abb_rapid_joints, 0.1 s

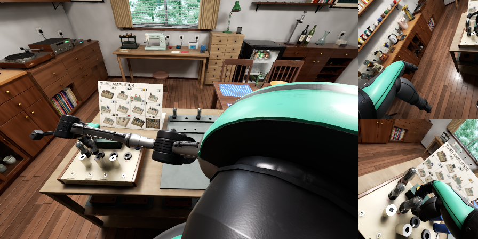R joints 47 8 -41 67 0 -83 65, 620 -119 161, 0 1 -100, 85 -53 0, 19, tips 17 29 124, 26 64 126, 7 60 125, -11 43 56, -22 42 51. L joints 9 62 46 127 78 -116 17, 311 414 494, 0 0 -100, -100 0 0, 96, tips 15 12 123, 21 -106 124, 4 -106 125, -13 -107 122, -28 -104 102. Torso joints 374. Base. Head -50 40. Camera 64 -65 660, 47 -58 -66, -77 -64 2
T_ROB_R: MoveAbsJ [46.6,8.3,-41.1,66.7,0.1,-82.6,64.9], vmax, fine, tool0;
T_ROB_R: g_MoveTo 18.8;
T_ROB_R: Set_thumb [17.0,28.5,124.3];
T_ROB_R: Set_index [26.2,64.4,125.6];
T_ROB_R: Set_middle [7.3,60.2,125.4];
T_ROB_R: Set_ring [-10.6,42.6,55.6];
T_ROB_R: Set_little [-22.2,42.1,50.8];
T_ROB_L: MoveAbsJ [9.5,61.8,46.4,127.4,77.9,-115.6,17.0], vmax, fine, tool0;
T_ROB_L: g_MoveTo 96.0;
T_ROB_L: Set_thumb [15.1,12.0,123.1];
T_ROB_L: Set_index [21.1,-105.7,124.2];
T_ROB_L: Set_middle [4.0,-106.2,125.3];
T_ROB_L: Set_ring [-12.5,-106.9,121.5];
T_ROB_L: Set_little [-28.1,-104.4,102.2];
Set_torso [374.0];
Set_base [0.0,0.0,0.0];
Set_head [-50.2,40.5];

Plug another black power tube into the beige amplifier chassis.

T_ROB_R: MoveAbsJ [46.7,8.0,-41.5,66.2,-0.6,-82.9,65.4], vmax, fine, tool0;
T_ROB_R: g_MoveTo 3.2;
T_ROB_R: Set_thumb [19.4,64.1,108.6];
T_ROB_R: Set_index [20.4,41.2,116.5];
T_ROB_R: Set_middle [5.8,44.3,117.4];
T_ROB_R: Set_ring [-10.8,42.8,55.4];
T_ROB_R: Set_little [-21.7,42.1,50.7];
Set_base [0.0,-0.1,0.0];
